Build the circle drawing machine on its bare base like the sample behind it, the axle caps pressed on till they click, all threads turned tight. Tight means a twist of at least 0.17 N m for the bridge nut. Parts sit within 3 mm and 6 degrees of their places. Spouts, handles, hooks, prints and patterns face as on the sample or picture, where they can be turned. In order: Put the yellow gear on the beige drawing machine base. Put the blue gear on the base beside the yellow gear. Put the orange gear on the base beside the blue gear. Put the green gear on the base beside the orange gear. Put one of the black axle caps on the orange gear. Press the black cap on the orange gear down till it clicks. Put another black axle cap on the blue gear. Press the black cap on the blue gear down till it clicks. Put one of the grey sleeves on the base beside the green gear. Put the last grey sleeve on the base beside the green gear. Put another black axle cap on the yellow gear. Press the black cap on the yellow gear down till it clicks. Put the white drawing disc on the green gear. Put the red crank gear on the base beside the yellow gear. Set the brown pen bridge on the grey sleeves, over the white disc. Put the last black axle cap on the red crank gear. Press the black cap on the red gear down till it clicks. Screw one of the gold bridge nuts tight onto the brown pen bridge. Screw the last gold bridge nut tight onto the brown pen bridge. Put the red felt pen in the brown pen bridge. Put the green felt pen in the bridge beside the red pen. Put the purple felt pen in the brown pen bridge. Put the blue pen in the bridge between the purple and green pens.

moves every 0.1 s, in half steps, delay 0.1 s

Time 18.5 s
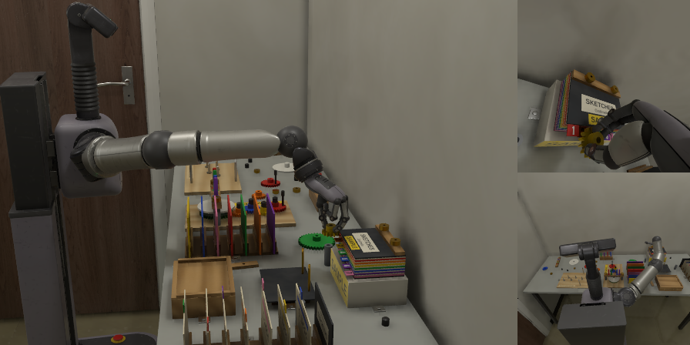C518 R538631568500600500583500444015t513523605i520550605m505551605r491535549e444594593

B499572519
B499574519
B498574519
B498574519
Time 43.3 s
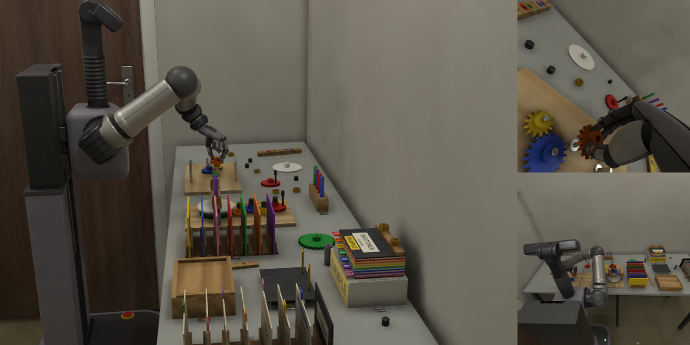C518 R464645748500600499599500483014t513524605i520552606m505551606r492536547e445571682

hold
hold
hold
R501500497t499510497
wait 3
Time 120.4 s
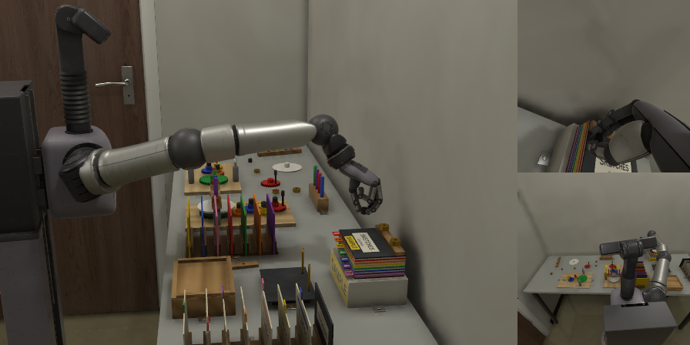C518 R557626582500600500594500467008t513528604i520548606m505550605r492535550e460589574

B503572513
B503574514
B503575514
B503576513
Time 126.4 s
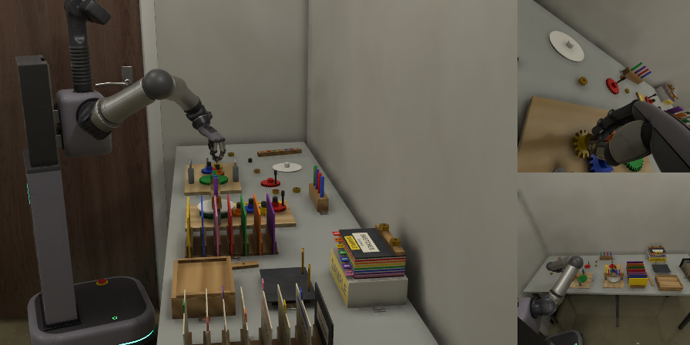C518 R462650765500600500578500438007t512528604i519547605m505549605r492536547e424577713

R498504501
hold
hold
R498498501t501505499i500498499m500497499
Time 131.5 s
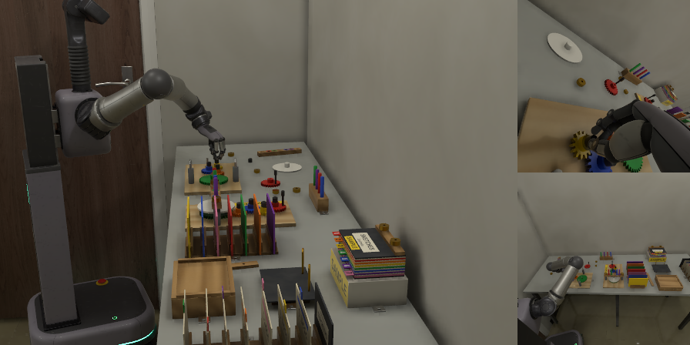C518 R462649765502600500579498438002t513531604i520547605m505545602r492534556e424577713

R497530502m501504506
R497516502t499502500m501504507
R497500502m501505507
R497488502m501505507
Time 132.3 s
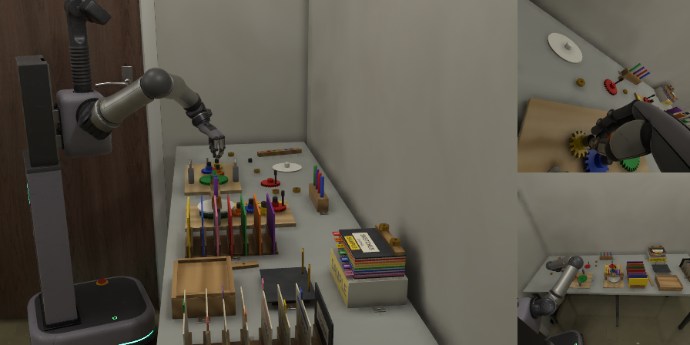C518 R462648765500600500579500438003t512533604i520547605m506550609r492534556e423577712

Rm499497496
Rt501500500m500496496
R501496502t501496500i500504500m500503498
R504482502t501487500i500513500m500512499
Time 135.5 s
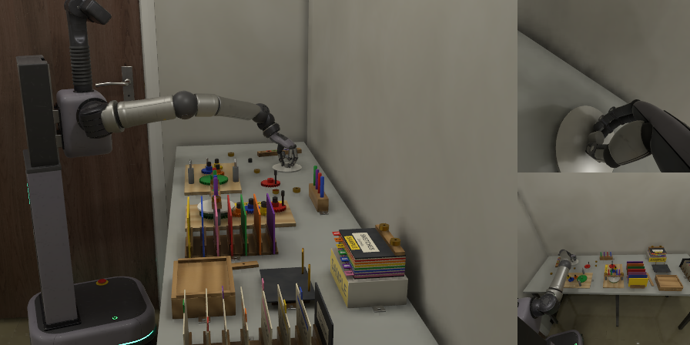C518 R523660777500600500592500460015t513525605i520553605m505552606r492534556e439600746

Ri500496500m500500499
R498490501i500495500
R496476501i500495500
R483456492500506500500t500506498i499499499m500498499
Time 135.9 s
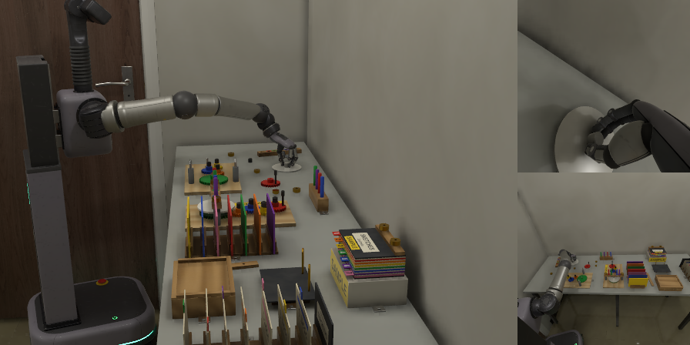C518 R523659777500600500592500460014t513523605i521549606m505551605r492534556e439600746

R462438475500514500500t501511497i499498498m500495498r500500498
R437430455500522500500t500508498i499499499m500496499
R416432440500530500500t500506499m500497500r500500497
R402436430500534500500t499497502i500501502m500500502r500500501
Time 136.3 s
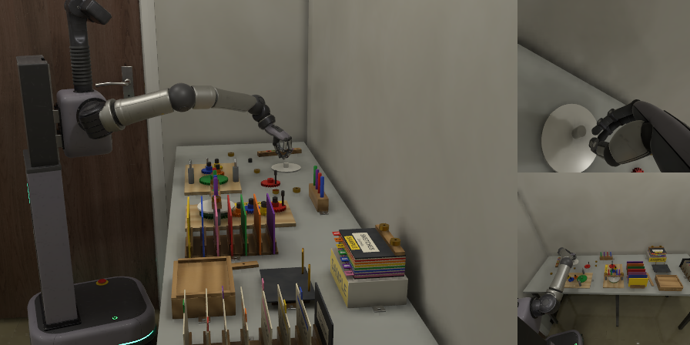C518 R518650773500600500588500453002t513532602i519547604m505547604r492534554e437593740

R394440425498538501500t500498502i501498501m500498501r500500502
R392442425498538501500t500500502i501497501m500496501
R392442425498538501500t500503501i500495500m500495500
R392444425498538501500t500505500m500496500
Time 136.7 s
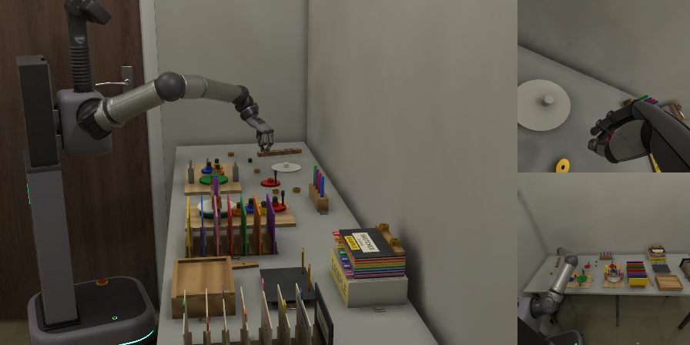C518 R501641761500600500577500437001t513531605i520545606m505545605r492534555e431581725

R391448423498540501500t500503499m500499499e448480412
R389458422498540501500t501508497i499495498m499496498r500500499
R386472419499542503500t501513495i498493497m499493497r500500497
R386486419499542503500
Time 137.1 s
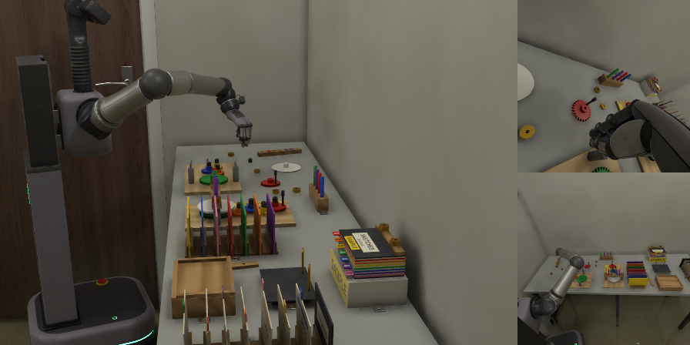C518 R484633748501600500562500422000t513535604i520541605m505542605r492534555e422577711

R385498418499542503500t500503499i500498499m500498499r500500498
R395520427498538501500r500500498
R417554442498530501500m500499499r500500498
R443574460498522501500r500501498
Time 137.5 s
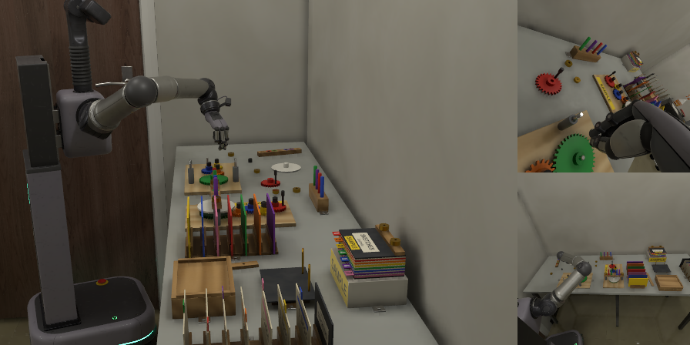C518 R467634736500600500543500410000t513535604i520541605m505541605r492534552e414580697

R468574480
R485554491r500501500
hold
hold
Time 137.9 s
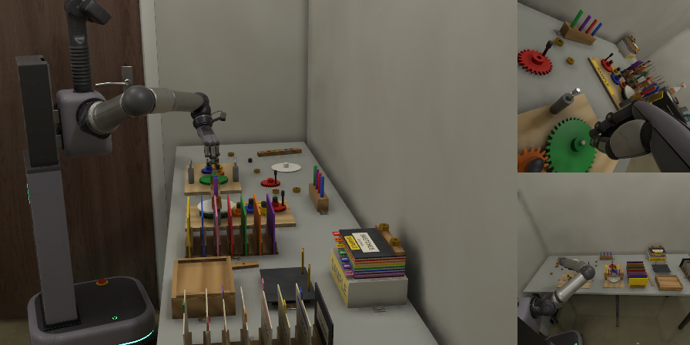C518 R461645732500600500537500407000t513535604i521541605m505541605r492535550e412586692

R498502501
hold
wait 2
R502484503
R507468507500498500500t500498500i500504501m500504501r500499501
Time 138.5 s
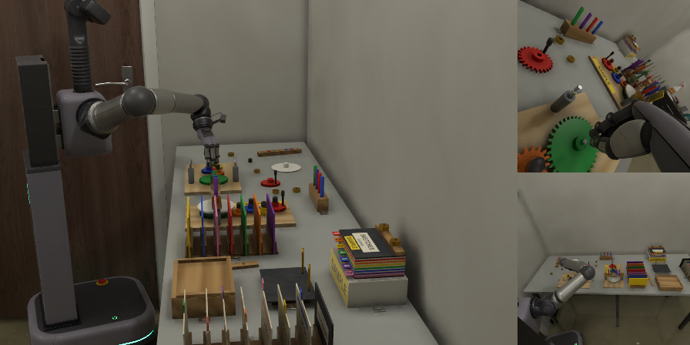C518 R461645732500600500537500407000t513535604i521541605m505541605r492535551e412586692

R530448524500492500500t500488501i500513502m500514501r500499503
R553438542500486500500t500482501i500519501m500518501r500499504
R581446562500480500500t500484500i500516500m500517500r500500504
R597462576500476500500i499510499
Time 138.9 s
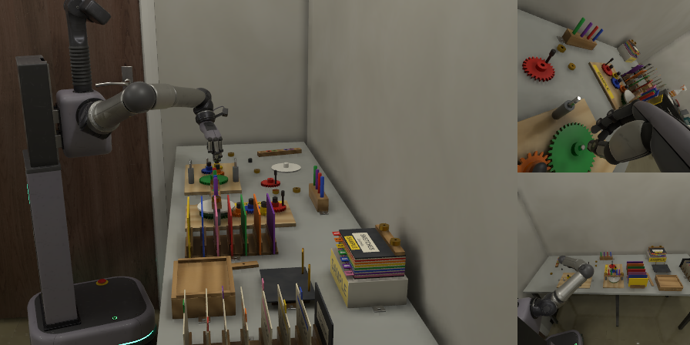C518 R465639734500600500540500408014t513526605i521552607m505553606r492534553e413582695

R606490582500472500500r500500501
R609510584502472499500
R611526583502472499500
R611534583501472497500
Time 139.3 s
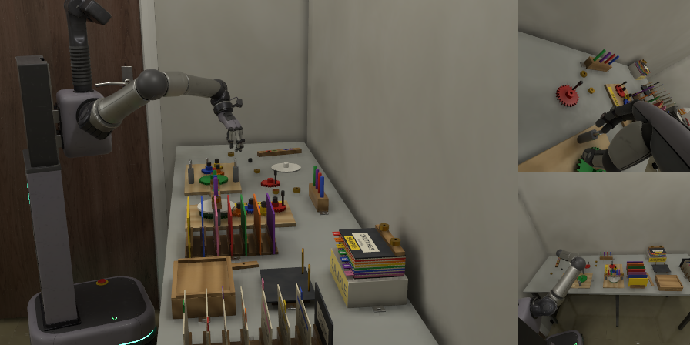C518 R481635746499600499552500414033t513517604i520562606m505563605r492534556e421576709

R611538583501472497500
R609540584501470497500
R608540582501472497500
R608540582501472497500
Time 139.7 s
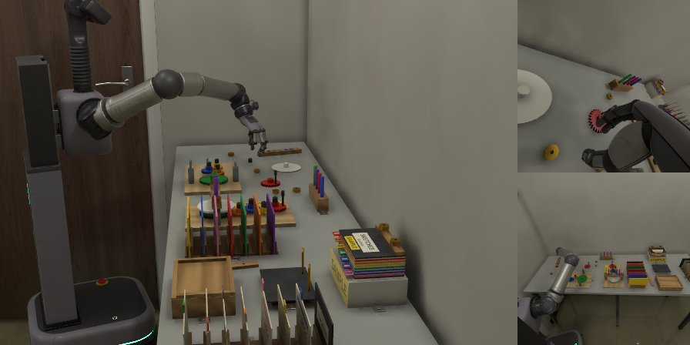C518 R499641759499600500564500423034t513516604i520562606m505563605r492534556e430580726

R606542579499472498500
R597544573499474498500
R573544553499480498500
R545542533501488497500
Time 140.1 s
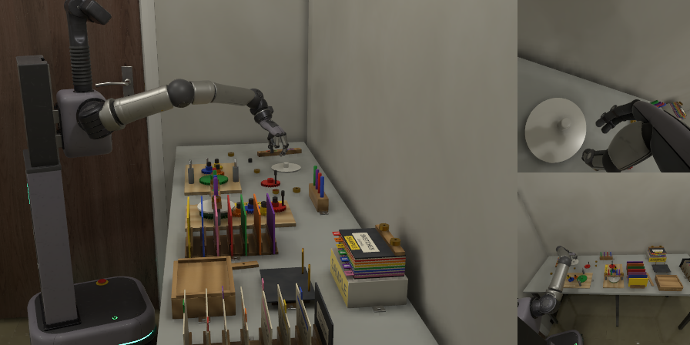C518 R516648772499600499575500434034t513516604i520562606m505563605r492534556e437592745

R520528516
hold
R501504502
hold
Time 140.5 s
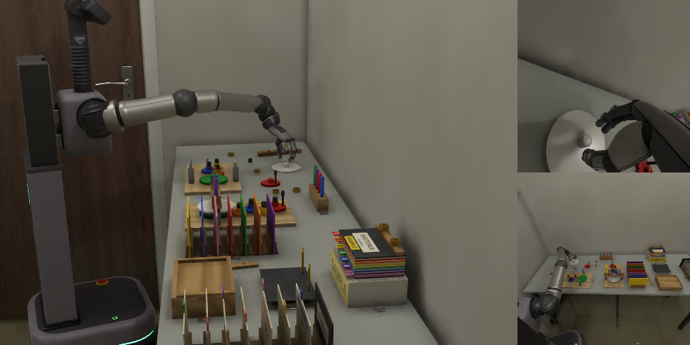C518 R522653776500600500578500438034t513516604i520562606m505563605r492534556e438600753

hold
R498498501500500500500
R498498501
hold
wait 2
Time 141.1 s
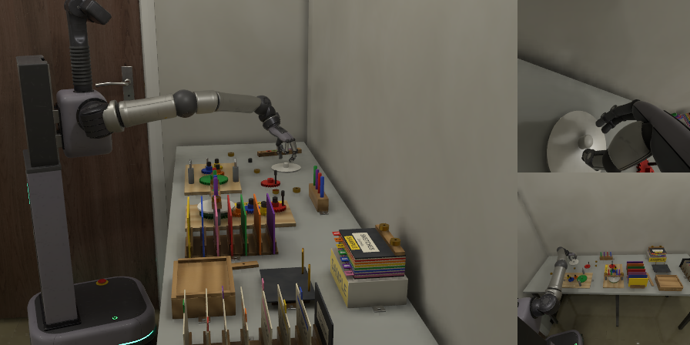C518 R522654776500600500579500438034t513516604i520562606m505563605r492534556e438600753

R498510501t500505500i500494500m500495500
R498520501
R498530501i500494500m500495500
R498532501t500504500i500494500m500494500
R496522501i500494500m500495500
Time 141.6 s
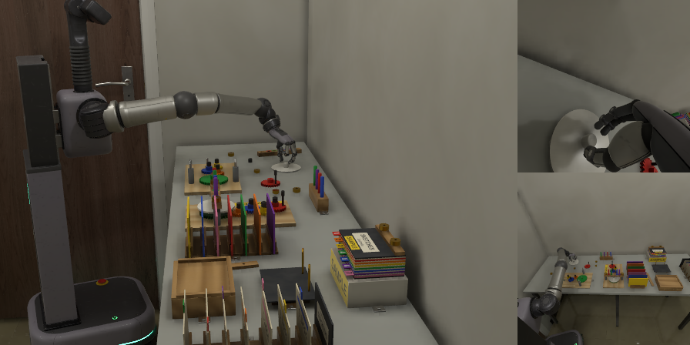C518 R523657776500600500578500438024t513521604i520557606m505558605r492534556e438602753

R496512501t500503501i500494500m500494500
Rt500504500i500494499m500494499
R498498501t500504500i500493500m500494500
Rt500501500i500499500m500495500
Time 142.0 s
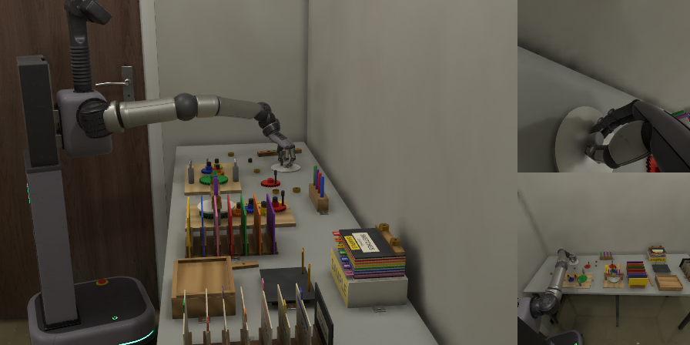C518 R522660776500600500579500438014t513524605i520550606m505551605r492534556e438603753

Rt500505499i499498499m500499499
Rt501512497i499496498m500497498r500500498
R498492501t501514496i499495498
R498478501m500496498r500500497
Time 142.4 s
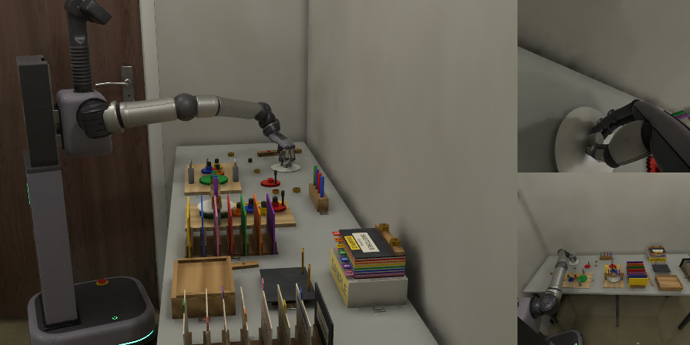C518 R522660776500600500578500438011t513525605i520548606m505550605r492534554e438603754

R498464501t501513496i499493497m500494497
R498456501r500500498
R497460499r500500498
Ri498493498r500500498
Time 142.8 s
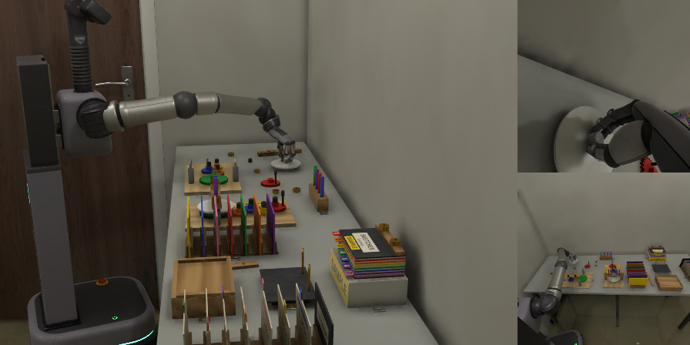C518 R522655776500600500579500438010t513526604i521548605m506550605r492534552e438601753

Rt502513496m499493497r500500498
Rt502514496r500500498
Ri498492497r500500498
R497496502r500501498
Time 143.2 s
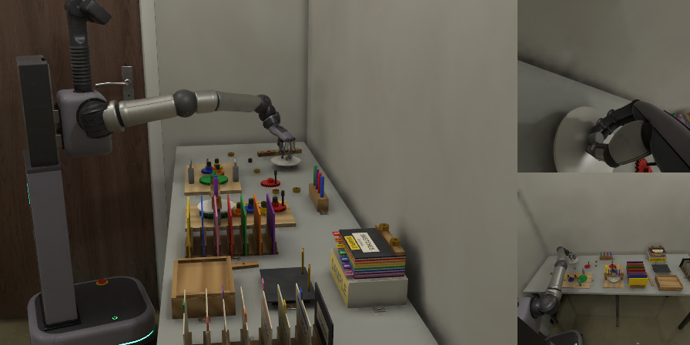C518 R523653776500600500578500438010t513526605i520548606m505549605r492534549e438600753

R497494502t501515495
R494480499
R488464493500502500500m500493497r500501499
R462448475500510500500i499491497
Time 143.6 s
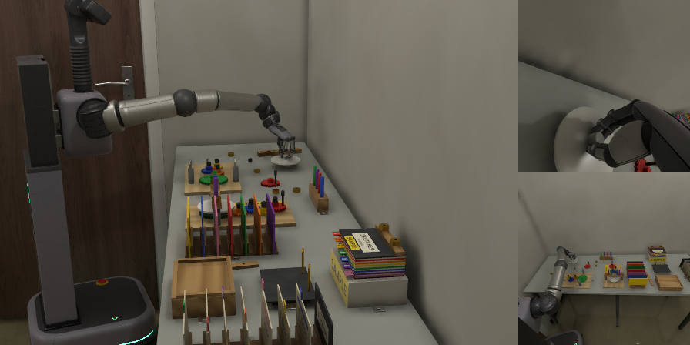C518 R522652776500600500579500438010t513526605i520548606m505549605r492535548e438599753

R432442451500516500500t502516495
R404442433500522500500
R389446422500526500500m500492497
R382450417500528500500
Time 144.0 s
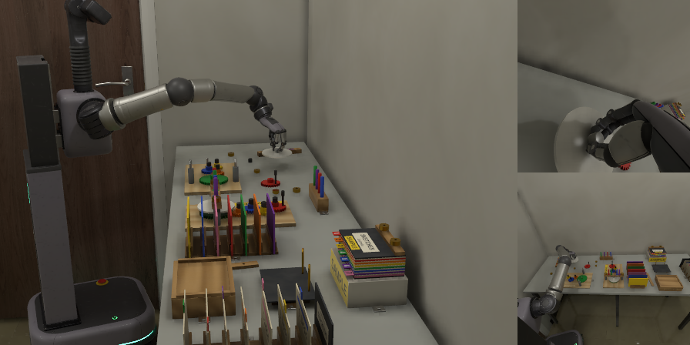C518 R512643769500600500573500432009t513526605i521547606m505550605r492536547e436588741

R379452416500530500500
R379454416500530500500
R379456416499530503500
R378466415499530503500
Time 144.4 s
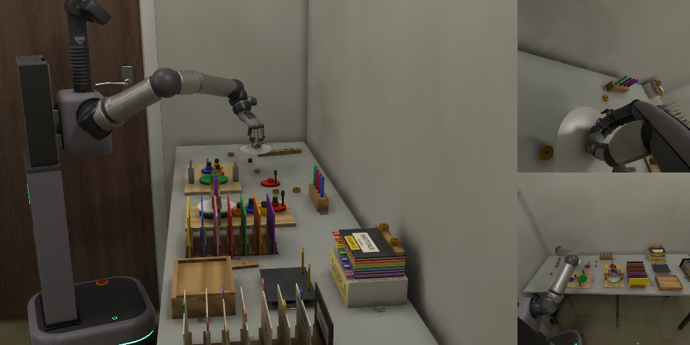C518 R494636755501600500561499421009t513526605i521547606m506550606r492536547e428578722

R377478413499530503500e440504393
R377488413498530501500
R380502414498530501500
R395532427498526501500
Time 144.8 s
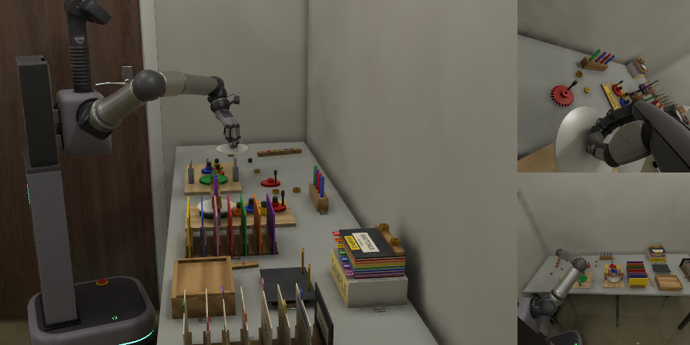C518 R475632741501600500547500412009t513526605i521547606m506550606r492536547e418577705

R418564444499520503500
R447576466
R472568482
R487542494500504500500
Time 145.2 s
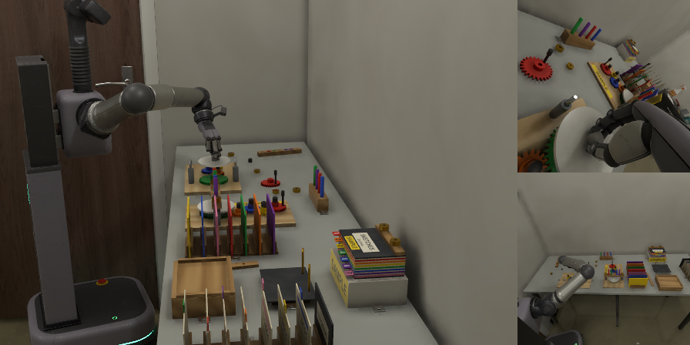C518 R462641732500600500538500408009t513526605i521547606m506550606r492536547e412584693

R494522499500502500500
hold
hold
hold
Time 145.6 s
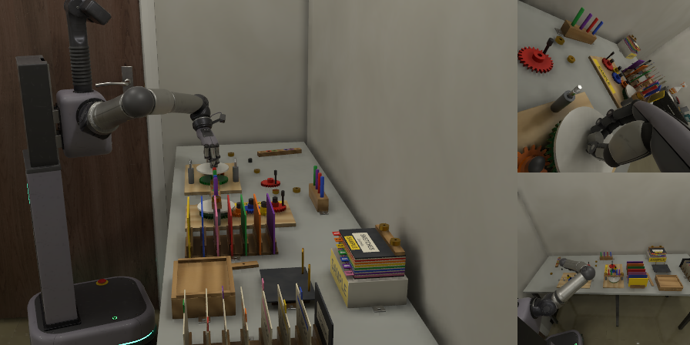C518 R461645732500600500537500407009t513526605i521547606m506550606r492536547e412586692

hold
R500502500t503516495m499491496
R503506501
R503508501
R503512501
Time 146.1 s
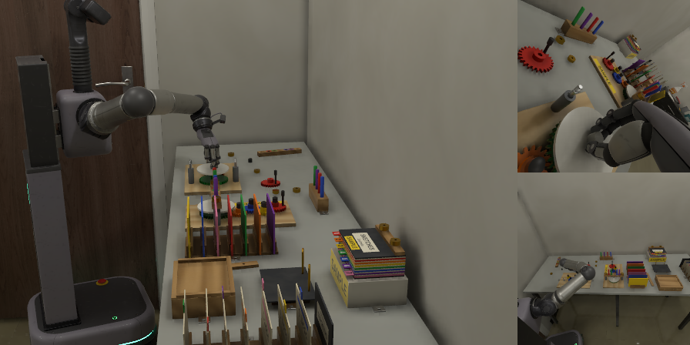C518 R461646731500600500537500407009t514526605i521547606m505549605r492536547e412587692

R500520500
R498528501
hold
R499512503t501516495i497491496m500493496
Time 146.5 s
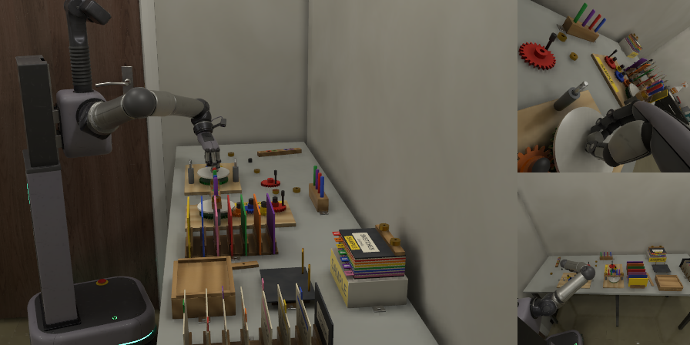C518 R462650731500600500537500407009t514526605i521547606m505549605r492536547e413587692

hold
hold
hold
hold
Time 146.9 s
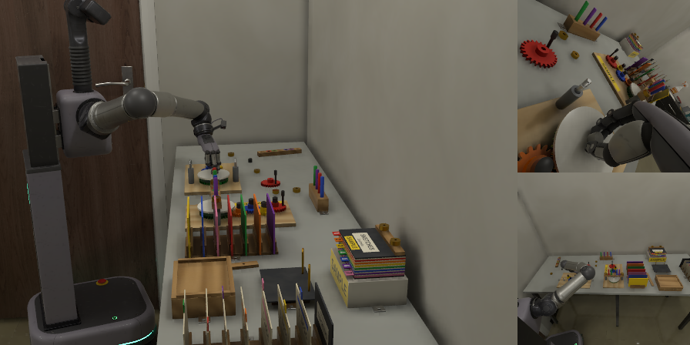C518 R462651731500600500537500407010t514526605i520547605m506549605r492536547e413587692

hold
R499500503
hold
hold
Rt500513496i498494498m499494497
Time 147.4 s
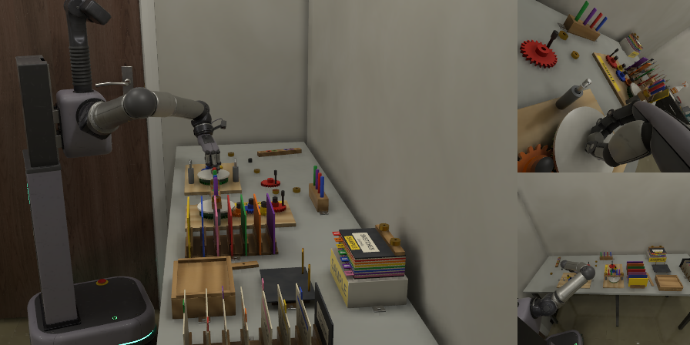C518 R462651731500600500537500407010t514526605i520547605m506549605r492536547e413587692

R499498503t500504499i499498499m500498499
Rt500499500i500501500m500501500
R499494503t500498500i500502500m500502500
R499480503t500497500i500503500m500503500
